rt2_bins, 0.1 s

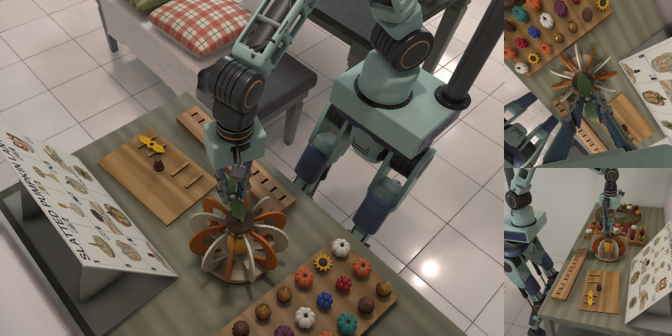R 538 -1 206, 0 1 -100, 93 -38 -1, 24. Base. Camera 888 368 939, -45 -42 -79, -73 68 6

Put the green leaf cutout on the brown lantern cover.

0 129 135 125 128 128 126 217 128 128 128
